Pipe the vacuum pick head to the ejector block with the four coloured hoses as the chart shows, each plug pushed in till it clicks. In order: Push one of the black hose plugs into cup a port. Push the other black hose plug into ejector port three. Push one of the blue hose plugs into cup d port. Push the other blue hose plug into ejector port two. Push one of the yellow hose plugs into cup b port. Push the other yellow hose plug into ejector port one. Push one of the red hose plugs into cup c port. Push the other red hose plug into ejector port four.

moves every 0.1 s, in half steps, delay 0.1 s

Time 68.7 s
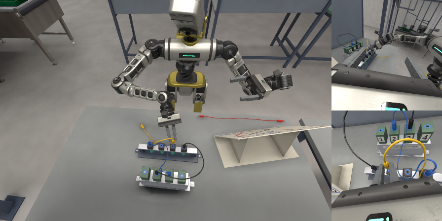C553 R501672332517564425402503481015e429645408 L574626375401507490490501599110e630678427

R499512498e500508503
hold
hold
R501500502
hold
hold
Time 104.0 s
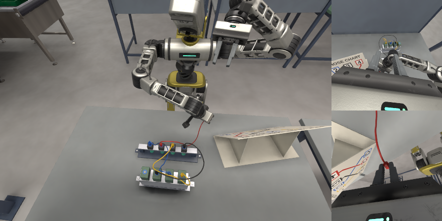C553 R542664359541588523426518565015e463614392 L542580359468561427409502541035e618589398

R424454412458492513500
R421458411459490514500
R418462414457490515500
R416464415458490517500
R412466415457488518500
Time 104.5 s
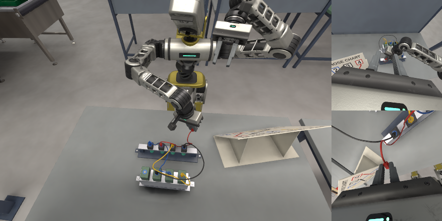C553 R521653336529595490418530549015e456606395 L542580359468561427409502541035e618589398

R410468417458486520500
R409472419457486523500
R406474422456486524500
R403478424455484527500
R402486430456484528500e461494518
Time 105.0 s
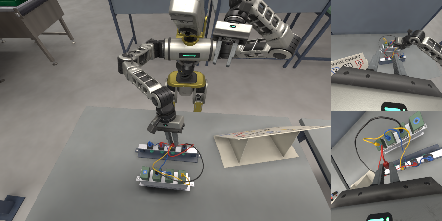C553 R496645314514588455407527525015e448603399 L542580359468561427409502541035e618589398

R401502435456484531500e457502518
R404520443459484531500
R421544457468488527500
R444560473476492522500
R468562486485494513500
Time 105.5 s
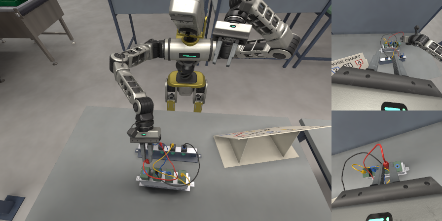C553 R472650299500570428400506506015e438607402 L542580359468561427409502541035e618589398

R484554494492496506500
R493542497
R497530500
R500518500
R500510500
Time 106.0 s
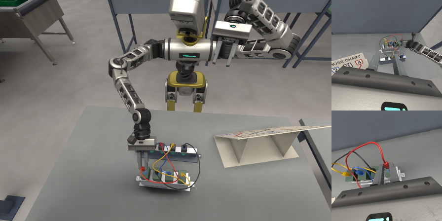C553 R469662298499566425400502503015e436612402 L542580359468561427409502541035e618589398

hold
R500502500
hold
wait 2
R498510501500500503500
R498518501498500504500
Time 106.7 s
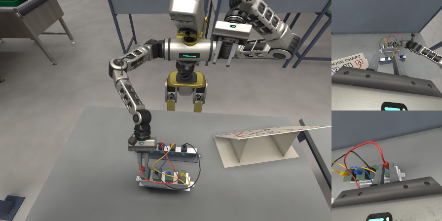C553 R469663298498566425400501503015e436613402 L542580359468561427409502541035e618589398

R500520500
R500516500
R500516500
R500520500
R500528500
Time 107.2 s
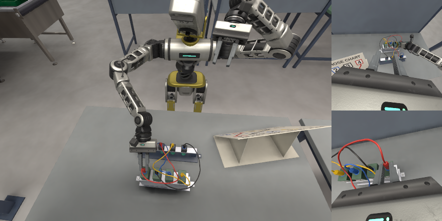C553 R469667298498564424400500503015e436615401 L542580360468561427409502541035e618589398

R500536500502500499500
R499538498
R500542500
R500542500
R500534500
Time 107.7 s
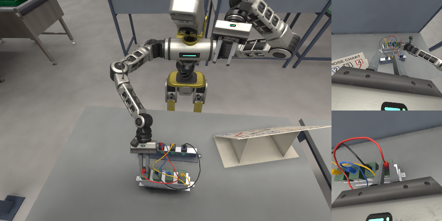C553 R468670298498562422400501503015e436617401 L542580360468561427409502541035e618589398

hold
hold
hold
hold
hold
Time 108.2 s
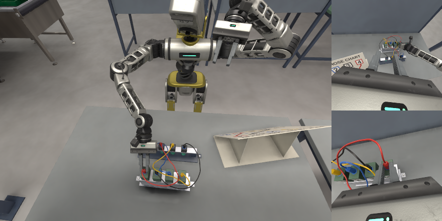C553 R468670298498562422400501503015e436617401 L543580360468561427409502541035e618589398

hold
R500522500
R500510500e506490498
R500502500
R500496500
hold
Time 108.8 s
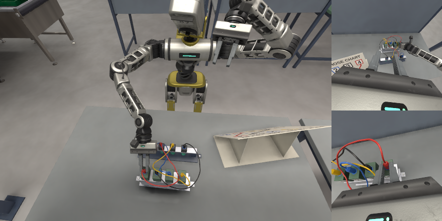C553 R468670298498565424400501503015e436616401 L542580359468561427409502541035e618589398

hold
hold
R500498500500500500520
R500498503
R499494506
R500488510
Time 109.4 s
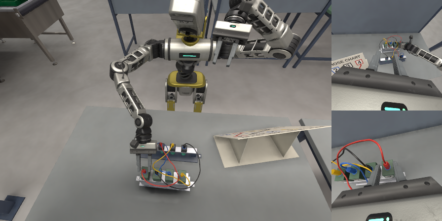C553 R468669298498565424400501503035e436615401 L542580359468561427409502541035e618589398

R502472523
R502454538
R501438546
R503434549500500500515
R507434541
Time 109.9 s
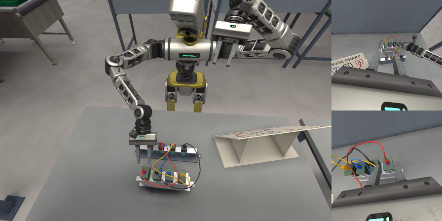C553 R469658306498565424400501503035e429608408 L542580359468561427409502541035e618589398

R513434532e492460520
R522432536
R530432543
R533436550
R533438555
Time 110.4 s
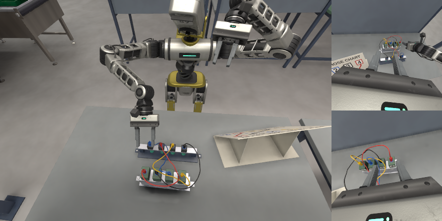C553 R474640317498565424400501503050e427598414 L542580359468561427409502541035e618589398

R536444558
R539450558
R537462557e505468518
R533472550e506470515
R525484539
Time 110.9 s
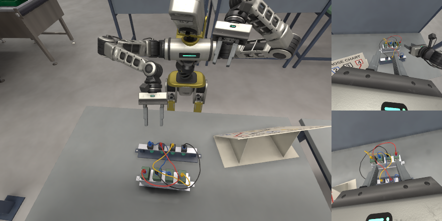C553 R484627333498565424400501503050e427590419 L542580359468561428409502541035e618589398

R518492529
R511498516
R506498508
hold
R501500502
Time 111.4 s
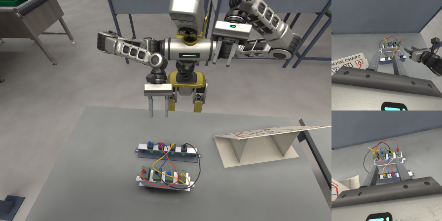C553 R487625338498565424400501503050e428588419 L542580359468561427409502541035e618589398

hold
hold
hold
hold
hold
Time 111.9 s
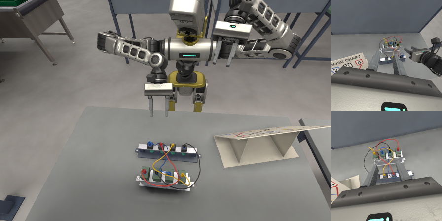C553 R487625339498565424400501503050e428588419 L542580359468561427409502541035e618589398

hold
hold
hold
hold
hold
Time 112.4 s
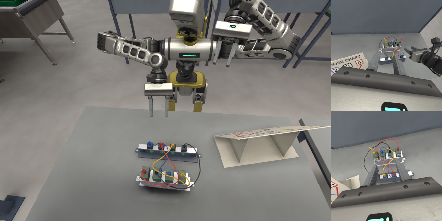C553 R487625339498565424400501503050e428588419 L542580359468561427409502541035e618589398

done
